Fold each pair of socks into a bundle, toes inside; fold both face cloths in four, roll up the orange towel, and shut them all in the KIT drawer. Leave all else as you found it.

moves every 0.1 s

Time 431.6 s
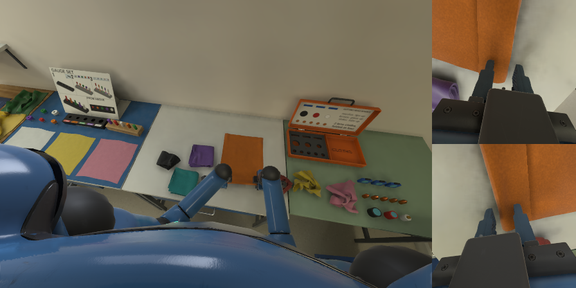C558 R556718321501599516509484598031e554652232 L507718324501599515492515401032e452652257 E510558

R500506500 L500505502
L500502501
L500501500
hold
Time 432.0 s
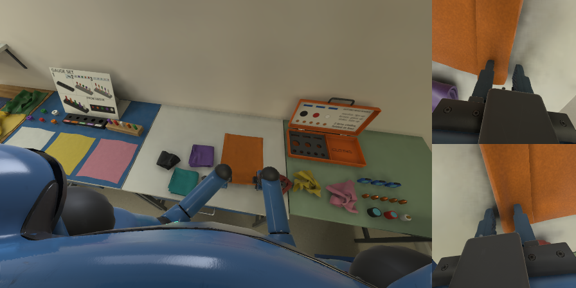C558 R556720321501599516509484598031e554652233 L507720324501599515492515402032e452652258 E510558

hold
L500501500500500500497
hold
R500501500
hold
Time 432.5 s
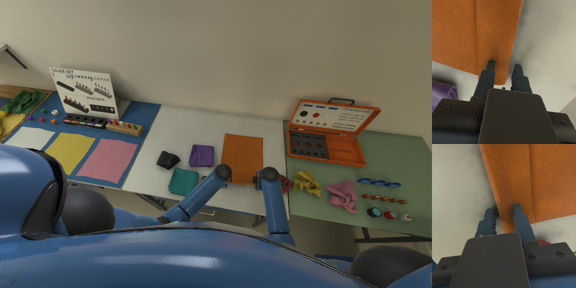C558 R556720321502599516509484598031e554652233 L507720324501599516492516402029e452652258 E510558

hold
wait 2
R500500501499500500496 L500500500499500500500
R500500502499500500492 L500500501498500500494
R501500503499500500500 L500501502
